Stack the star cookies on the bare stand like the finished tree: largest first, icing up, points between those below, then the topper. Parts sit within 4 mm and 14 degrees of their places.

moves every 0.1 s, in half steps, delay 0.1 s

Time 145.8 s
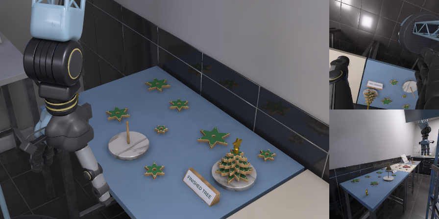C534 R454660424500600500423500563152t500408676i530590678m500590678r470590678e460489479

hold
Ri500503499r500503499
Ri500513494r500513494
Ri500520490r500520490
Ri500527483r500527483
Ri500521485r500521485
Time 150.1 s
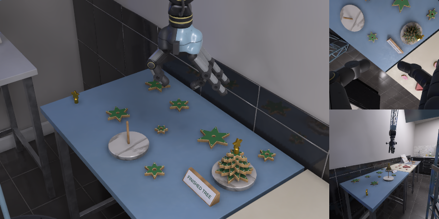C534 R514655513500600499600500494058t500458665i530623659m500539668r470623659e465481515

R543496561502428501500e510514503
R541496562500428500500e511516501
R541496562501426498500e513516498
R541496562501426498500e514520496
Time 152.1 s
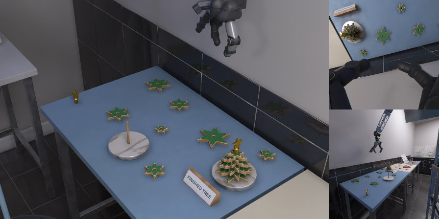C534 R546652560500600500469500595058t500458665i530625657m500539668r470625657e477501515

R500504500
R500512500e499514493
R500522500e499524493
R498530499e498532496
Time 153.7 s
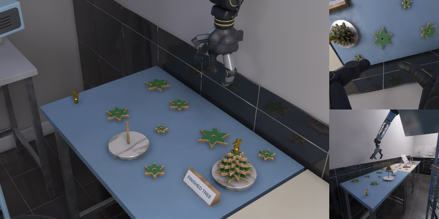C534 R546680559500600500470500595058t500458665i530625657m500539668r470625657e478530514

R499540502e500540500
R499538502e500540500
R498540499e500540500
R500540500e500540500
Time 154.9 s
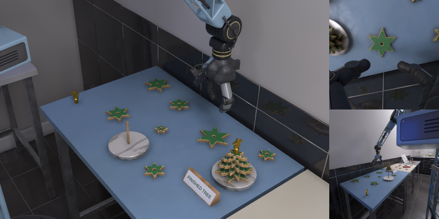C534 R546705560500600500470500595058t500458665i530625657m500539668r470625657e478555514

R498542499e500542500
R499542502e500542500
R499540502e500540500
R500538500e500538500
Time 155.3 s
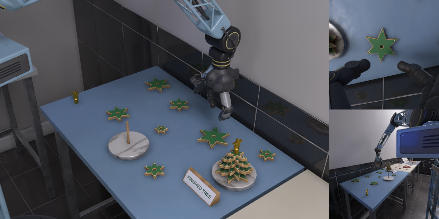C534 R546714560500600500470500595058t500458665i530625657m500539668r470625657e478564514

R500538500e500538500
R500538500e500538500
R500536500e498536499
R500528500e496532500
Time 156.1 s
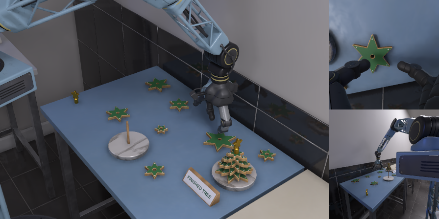C534 R546726559500600500470500595058t500458665i530625657m500539668r470625657e477575514

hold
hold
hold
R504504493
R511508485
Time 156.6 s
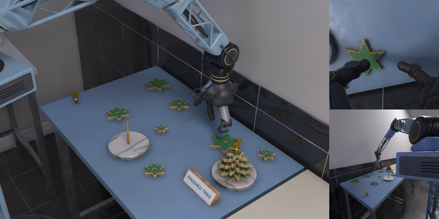C534 R546726560500600500470500595058t500458665i530625657m500539668r470625657e477575514

R521516471500502500500
R529522461
R532526456500502500500
R528528458
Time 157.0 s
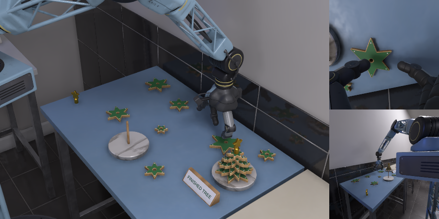C534 R550728554500600500470500596058t500458665i530625657m500539668r470625657e478579511

R520532472
R507534488
R501528498
R500518500
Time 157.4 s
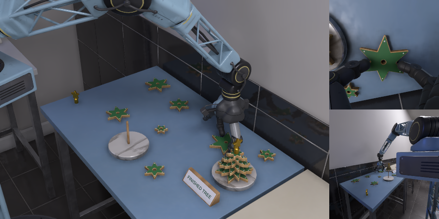C534 R554736548500600500471500596058t500458665i530625657m500539668r470625657e481586509

R500510500t500500501
hold
hold
R501502503502502501500t500502501m500497500
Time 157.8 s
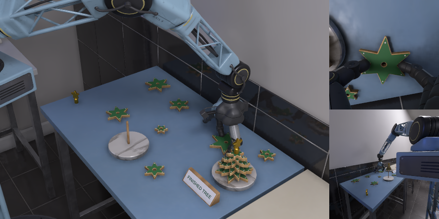C534 R554736548500600500471501596060t500458665i530625657m500541668r470625657e481586509

R501498503t500504500i500497502m500493499r500497502
R501496503t500505499i500493506m500492499r500493506
R500498500500500500500i500493506r500493506
R500498500i500493505r500493505
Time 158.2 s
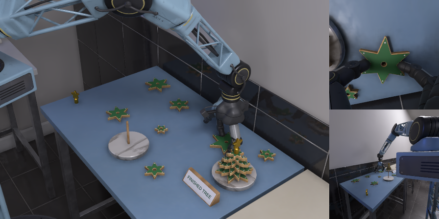C534 R554736548500600500472500596057t500459665i530619661m500539668r470619661e481586509

Ri500492506r500492506
R500498500t500504499i500492505r500492505
R500498500
R500496500i500496503m500496499r500496503
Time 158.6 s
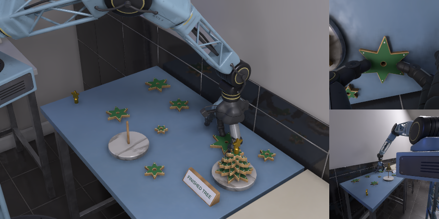C534 R554735548500600500472500596053t500460664i530610668m500537668r470610668e481586509

R500496500
R500492500
R500486500t500504499i500496502m500494498r500496502
R497476501t500505499i500495503m500493498r500495503
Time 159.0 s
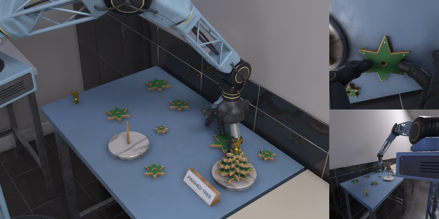C534 R554734548500600500472500596054t500460665i530607670m500537668r470608670e480585509

R496466500t500506498i500493504m500492497r500493504
R491454500500498500500i500492504r500492504
R482446499500496500500e478456485
R462444499500494500500i500495503r500495503e471446481
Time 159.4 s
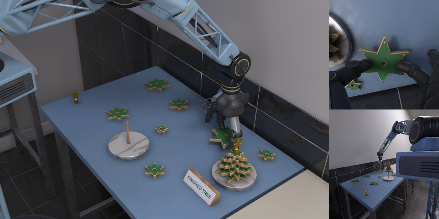C534 R552725548500600500471500596053t500460665i530599674m500537667r470599674e477577508

R442446497500492500500
R420450496499488502500
R405454497501488503500
R397458495501488503500
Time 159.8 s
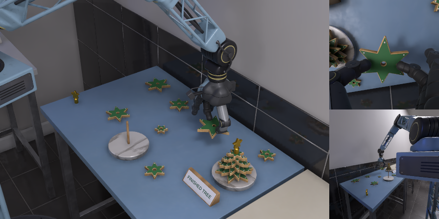C534 R537715548500600500464500593053t500460664i530596676m500537667r470596676e468562505

R396462494502488501500
R393466494499488502500
R391470493499488502500
R390476495501488503500
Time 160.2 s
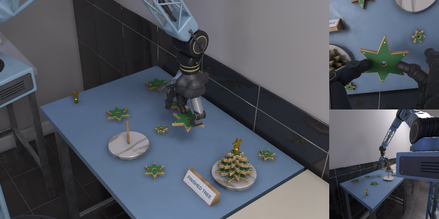C534 R515707546501600500455501590053t500460664i530596676m500537667r470596676e457547504

R388484494501488503500e452450496
R388492494501488503500e456456500
R388496494499488502500e460458510
R393498494499488502500
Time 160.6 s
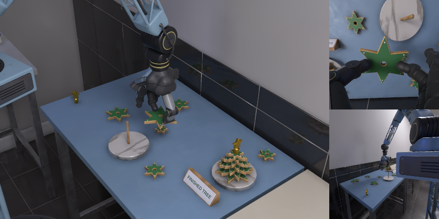C534 R492705545501600500448500585053t500460664i530596676m500537667r470596676e447537505

R399498496501488503500
R416498498501490503500
R433500496499492502500
R455500498
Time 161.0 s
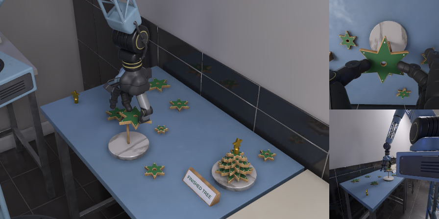C534 R475705544500600500442500582053t500460664i530596676m500537667r470596676e442531508

R473500499
R489498499502498501500
R496500500
hold
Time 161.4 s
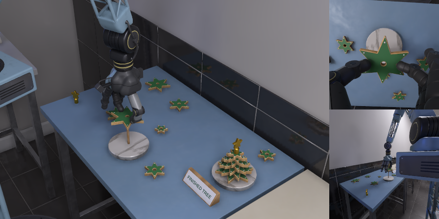C534 R470705544500600500440500580053t500460664i530596676m500537667r470596676e439529510

hold
R500506500
R500512500
R499518502
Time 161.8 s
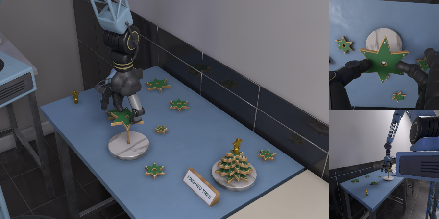C534 R470706544500600500440499580053t500460664i530596676m500537667r470596676e441530511

R499524502
R499536502
R500544500
R502548501
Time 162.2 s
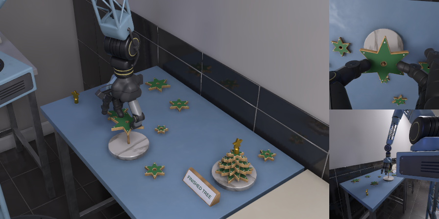C534 R470713544499600500440499580053t500460664i530596676m500537667r470596676e447534516

R500548500
R500548500498500499500
R500548500
R500546500
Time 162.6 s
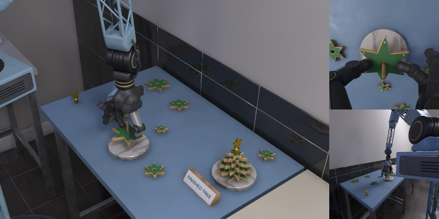C534 R470724544499600500440500580053t500460664i530596676m500537667r470596676e455541527

R500544500
R500532500
R500516500
R498504499
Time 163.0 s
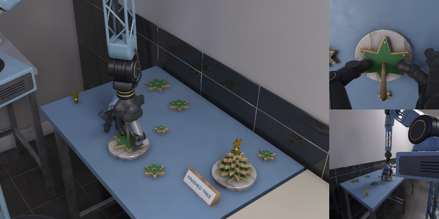C534 R470731544499600500440500580053t500460664i530596676m500537667r470596676e459546537

R500500500
hold
hold
Rt500504499m500494499
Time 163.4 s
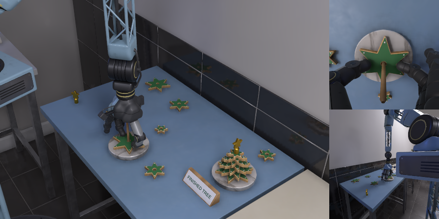C534 R470731544500600500440500580053t500460664i530596676m500537667r470596676e459546540

Rt500501500m500498500
Rt500500501m500500501
R500492500m500501501
R499482502t500500501
R503472515t500499501i500504498r500504498e485480445
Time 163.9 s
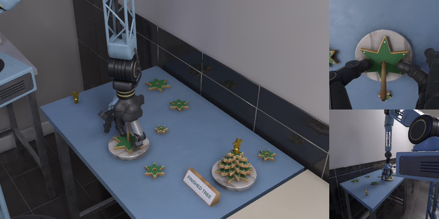C534 R470729544500600500440500580054t500460665i530596676m500538668r470596676e458545537

R506468533i500512493r500512493
R514474561500498500500t500499500i500516490m500501499r500516490
R519484584500496500500i500516490m500501500r500516490
R524494603502494501500i500515489r500515489
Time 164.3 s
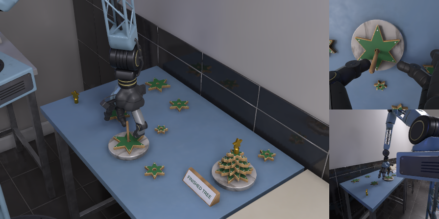C534 R473724555500600499439501580056t500459666i530611667m500538668r470611667e456542532

R525500611502494501500t500499500i500512491m500501500r500512491
R525502613500494500500i500508493r500508493
R526502616500494500500
R524502615500494500500i500502498r500502498e522530538
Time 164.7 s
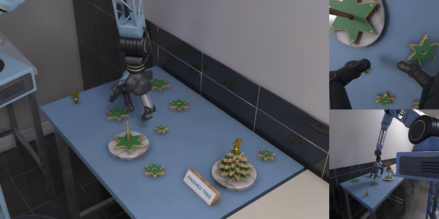C534 R477724576500600499436500577057t500458666i530623659m500539668r470623659e459546538

R526502612503494499500
R525502613503494499500
R524502615501494498500
R525502613500492500500
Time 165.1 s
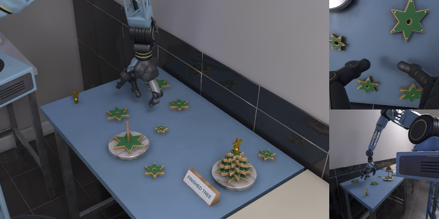C534 R483724602500600499433500574058t500458666i530625657m500539668r470625657e464554549

R525502613
R528502613501494498500
R525502613501494498500e515544550
R523502610501494498500
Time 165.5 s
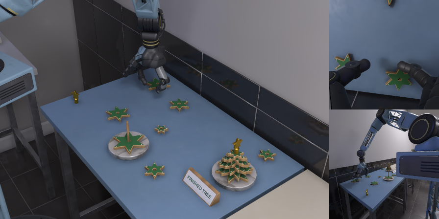C534 R488725626499600499429500571058t500458666i530625657m500539668r470625657e467563560

R523506601503494499500
R519512584503494499500
R515520563
R508522534501498498500
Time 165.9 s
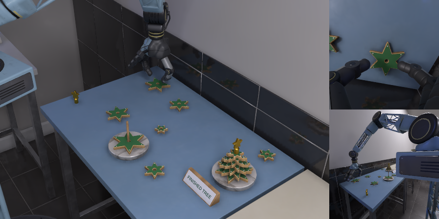C534 R492727644499600500427500568058t500458666i530625657m500539668r470625657e470573569

R504520514
R499512502
hold
R501500498500500500500
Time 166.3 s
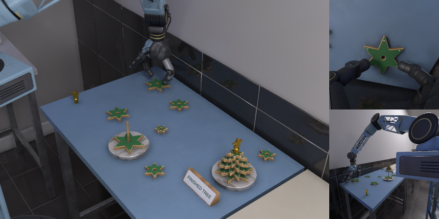C534 R493730646500600500427500568058t500458666i530625657m500539668r470625657e470575571

R500498500
hold
hold
hold
R499512497
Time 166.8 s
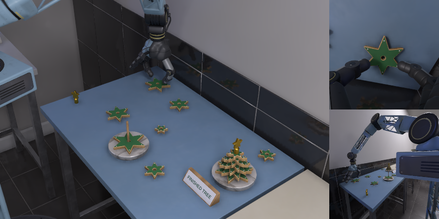C534 R493730646500600500427500568058t500458666i530625657m500539668r470625657e470575571

R498524496
R498528496
R499522497
R499516497
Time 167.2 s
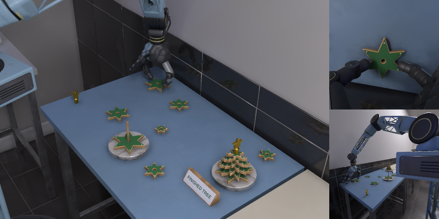C534 R492734645500600500427500568058t500458666i530625657m500539668r470625657e471578573

R498510499
hold
hold
R500500500
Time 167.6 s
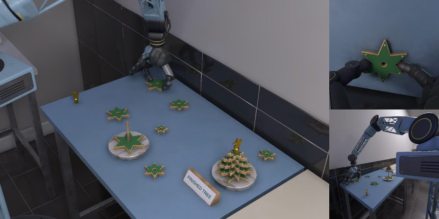C534 R492736645500600500427500568058t500458666i530625657m500539668r470625657e471579573

hold
Rt500502497m500499498
Rt500505492m500495493
Rm500495493
Rm500496495
Rt500501500m500500501
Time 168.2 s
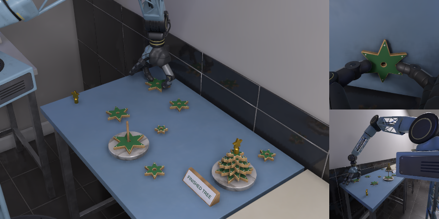C534 R492736645500600500427500568051t500462660i530625657m500536662r470625657e471579573

Rt500500505i500497503m500496500r500497503
Ri500493506m500493499r500493506
Rt500502503i500493506m500492496r500493506
R500498500t500504499i500492506r500492506
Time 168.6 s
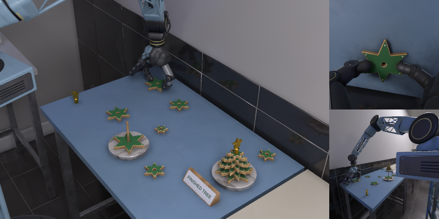C534 R492736645500600500427500568052t500460663i530622659m500536663r470622659e471579573

R500498500t500505498i500492506m500495497r500492506
R500498500i500492506r500492506
R500496500i500492505r500492505
R500494500i500493505r500493505
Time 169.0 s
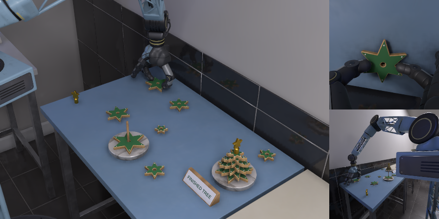C534 R492736645500600500427500568051t500461663i530611668m500535661r470611668e471578573

R498490499
R498486499t500504498i500495503r500495503
R499476497i500499500r500499500
R499466493
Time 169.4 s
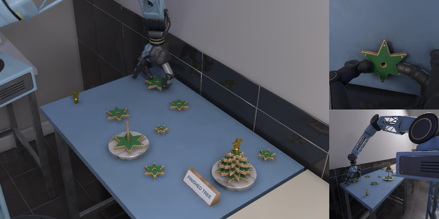C534 R492733645500600500427500568052t500461663i530604672m500536661r470604672e470576572

R497456480500504500500i500499500r500499500e493466471
R493454464500510500500i500497502r500497502
R489456443500514500500i500496502r500496502
R483458428500516500500
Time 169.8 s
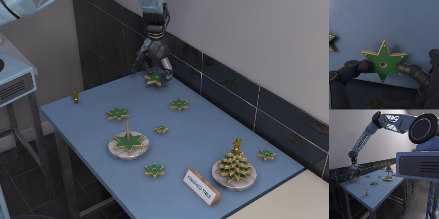C534 R491726641500600500429500570052t500460662i530603672m500536661r470603672e469570567

R480460410500518500500
R478462400499520502500
R478462393499522502500
R476464392499522502500
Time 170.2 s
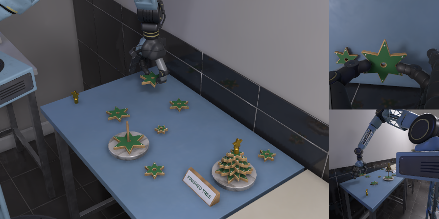C534 R488717624500600500438500579052t500460662i530600674m500536661r470600674e463556557

R476464392499522502500e467442433
R477466390499522502500e467448433
R478472389499522502500e465452436
R475478389499522502500e465456441
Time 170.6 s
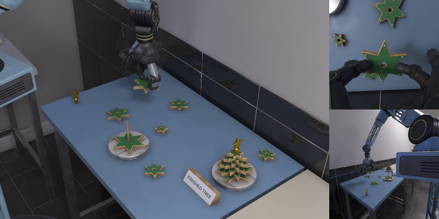C534 R482709598500600500454500589052t500460662i530600674m500536661r470600674e454541541

R475486389499522502500e467462445
R475490387499522502500e468466447
R475492387500522500500e468470447
R476494388498522499500e470472448
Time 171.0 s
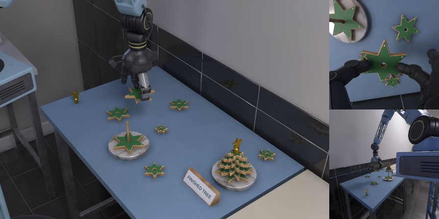C534 R478707578500600500466499594052t500460662i530600674m500536661r470600674e448535532

R476494392497522501500e470478451
R478494398499520502500e471480454
R479496415499516502500e475484458
R484496431500514500500
